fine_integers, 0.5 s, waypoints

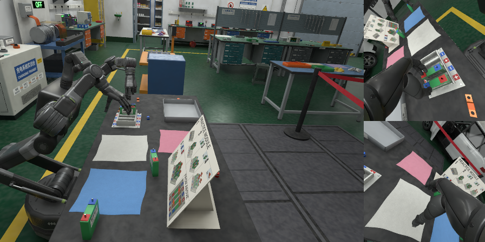R 447 -233 1005, 0 0 -100, 100 0 0, 96, tips 15 -12 123, 21 106 124, 4 106 125, -13 107 122, -28 104 102. L 450 130 950, -1 12 -99, -13 98 12, 43, tips 15 -18 124, 24 -76 125, 6 -76 125, -10 -41 61, -21 -39 57. Base. Camera 674 -1367 1513, 9 90 -44, 100 -6 8
44681,-23296,100519,-22195,-22196,22,9600,1492,-1202,12307,2112,10564,12424,394,10633,12533,-1256,10667,12163,-2815,10435,10223,45000,12950,94987,2094,-31267,-1895,4325,1478,-1795,12401,2388,-7625,12517,615,-7615,12469,-981,-4083,6127,-2132,-3910,5680,0,0,0

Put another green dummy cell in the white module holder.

44679,-23272,100532,-22203,-22203,18,9600,1492,-1200,12307,2112,10562,12425,393,10631,12533,-1256,10666,12164,-2815,10434,10224,45938,24028,94839,11496,-29126,-1262,4554,1480,-1677,12397,2390,-7750,12517,615,-7726,12469,-978,-4078,6538,-2127,-3906,5924,1,-1,-1
